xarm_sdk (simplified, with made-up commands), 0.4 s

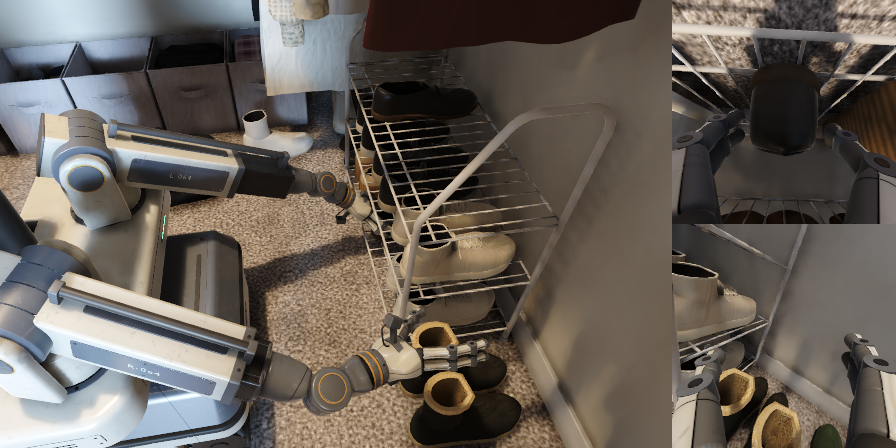R 658 -207 351, 92 36 -16, 39 -82 42, 126, tips 0 -75 146, 12 74 147, -12 74 147. L 688 286 119, 76 0 -65, 0 100 0, 88, tips 0 54 145, 12 -51 146, -12 -53 147. Camera 408 -585 1069, 10 67 -73, 99 -16 -1
right.set_servo_cartesian([657.6, -207.4, 351.4, 110.6, -63.4, 92.7])
right.set_gripper_position(850)
right.move_thumb(0.0, -74.9, 145.6)
right.move_index(11.5, 73.7, 146.7)
right.move_middle(-11.5, 73.7, 146.7)
left.set_servo_cartesian([687.7, 286.1, 119.3, 179.7, 49.4, 179.7])
left.set_gripper_position(595)
left.move_thumb(0.0, 53.8, 145.4)
left.move_index(11.5, -50.6, 146.5)
left.move_middle(-11.5, -52.6, 146.9)

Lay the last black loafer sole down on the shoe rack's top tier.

right.set_servo_cartesian([657.5, -207.4, 351.5, 110.5, -63.4, 92.8])
left.set_servo_cartesian([708.4, 285.9, 110.1, 179.7, 49.5, 179.7])
left.set_gripper_position(520)
left.move_thumb(0.0, 49.1, 145.4)
left.move_index(11.5, -42.6, 146.4)
left.move_middle(-11.5, -46.3, 146.8)
